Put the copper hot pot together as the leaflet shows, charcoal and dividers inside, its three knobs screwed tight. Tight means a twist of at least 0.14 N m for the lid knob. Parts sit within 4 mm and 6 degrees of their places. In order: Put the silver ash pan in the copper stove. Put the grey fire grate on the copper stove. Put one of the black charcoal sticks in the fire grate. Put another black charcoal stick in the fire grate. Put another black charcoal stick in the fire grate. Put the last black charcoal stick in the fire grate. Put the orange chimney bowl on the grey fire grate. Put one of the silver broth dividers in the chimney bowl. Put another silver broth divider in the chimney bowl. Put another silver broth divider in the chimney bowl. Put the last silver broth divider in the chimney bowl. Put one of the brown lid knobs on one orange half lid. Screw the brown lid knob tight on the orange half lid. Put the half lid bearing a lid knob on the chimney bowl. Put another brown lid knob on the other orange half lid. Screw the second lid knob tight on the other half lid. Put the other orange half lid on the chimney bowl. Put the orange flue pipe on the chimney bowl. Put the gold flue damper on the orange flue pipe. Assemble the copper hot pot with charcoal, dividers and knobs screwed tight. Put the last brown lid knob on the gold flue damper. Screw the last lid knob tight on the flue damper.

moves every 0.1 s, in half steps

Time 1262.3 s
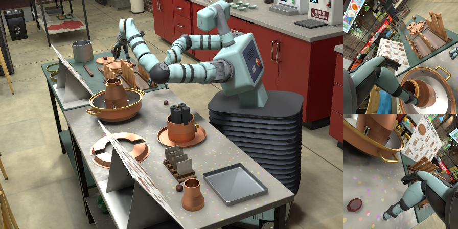C526 R465714781500600500405500533081t513489603i518589604m504590605e509672844 L426659746501600500564500423081t513511603i518411604m503410606e476656676

B517486500
hold
hold
hold
hold
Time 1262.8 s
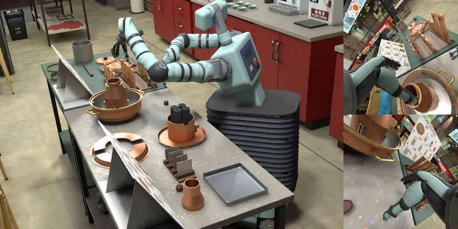C526 R464713782500600500405500532081t513489603i518589604m504590605e506672848 L425658747500600501564501423081t513511603i518411604m503410606e474655679

hold
hold
hold
hold
hold
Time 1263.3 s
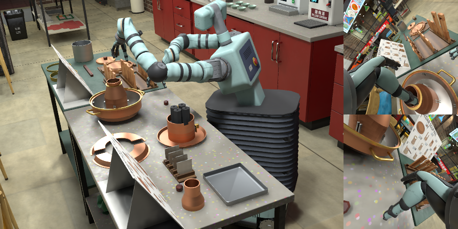C526 R464714783500600500405500533081t513489603i518589604m504590605e506672848 L425659748500600501564500423081t513511603i518411604m503410606e474656680

hold
hold
hold
hold
hold
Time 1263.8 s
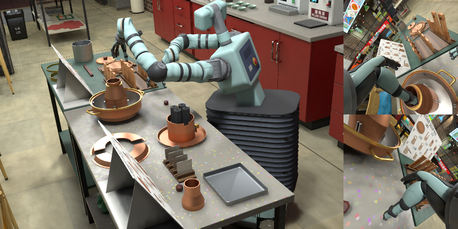C526 R464714783500600500405500533081t513489603i518589604m504590605e506672848 L424659748501600501564500423081t513511603i518411604m503410606e474656680

hold
hold
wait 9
B496504500
B486513500
B477522500
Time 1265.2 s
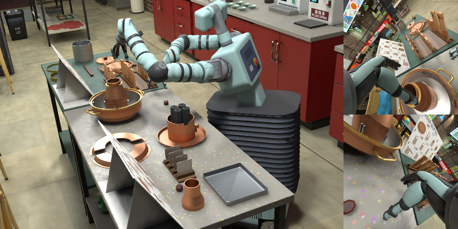C526 R465715779500600499405501533081t513489603i518589604m504590605e508672844 L426660745501600500564499423081t513511603i518411604m503410606e475656676

B475524501
B480519501
B490509500
hold
hold
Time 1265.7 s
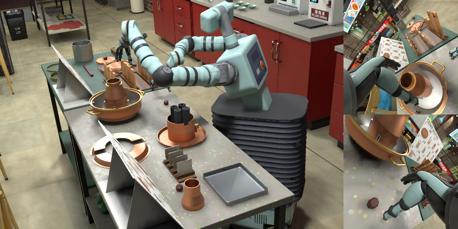C526 R470714769500600500405500532081t513489603i518589604m504590605e512673835 L431659734501600501564500423081t513511603i518411604m503410606e479656667

hold
hold
hold
hold
hold
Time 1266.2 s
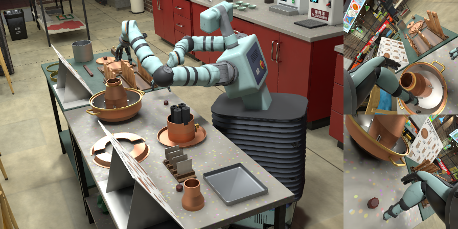C526 R470714769500600500405500532081t513489603i518589604m504590605e512672834 L431659734500600501564500423081t513511603i518411604m503410606e480656666

hold
hold
hold
hold
hold
